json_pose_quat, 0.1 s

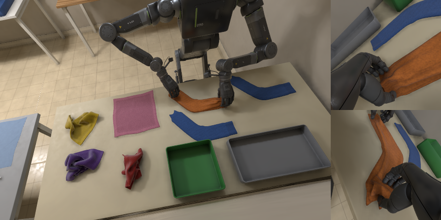R 277 -251 17, 1 0 -100, 80 60 1, 34, tips 16 26 123, 21 74 125, 4 76 124, -12 75 122, -28 77 110. L 413 27 21, 0 0 -100, -100 -1 0, 50, tips 15 -14 124, 21 -79 125, 4 -79 125, -12 -79 122, -27 -81 110. Base. Camera 920 -311 910, -50 -1 -87, 15 98 -10
{"right": {"position": [0.277, -0.251, 0.017], "rotation": [0.002, 0.449, 0.893, 0.003], "gripper": 0.034, "thumb": [0.016, 0.026, 0.123], "index": [0.021, 0.074, 0.125], "middle": [0.004, 0.076, 0.124], "ring": [-0.012, 0.075, 0.122], "little": [-0.028, 0.077, 0.110]}, "left": {"position": [0.413, 0.027, 0.021], "rotation": [0.001, 0.710, -0.704, -0.001], "gripper": 0.050, "thumb": [0.015, -0.014, 0.124], "index": [0.021, -0.079, 0.125], "middle": [0.004, -0.079, 0.125], "ring": [-0.012, -0.079, 0.122], "little": [-0.027, -0.081, 0.110]}, "base": [0.000, 0.000, 0.000]}

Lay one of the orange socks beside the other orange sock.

{"right": {"position": [0.279, -0.249, 0.014], "rotation": [-0.001, 0.450, 0.893, -0.001], "gripper": 0.000, "thumb": [0.018, 0.052, 0.114], "index": [0.021, 0.057, 0.121], "middle": [0.004, 0.066, 0.122], "ring": [-0.012, 0.070, 0.122], "little": [-0.028, 0.072, 0.110]}}
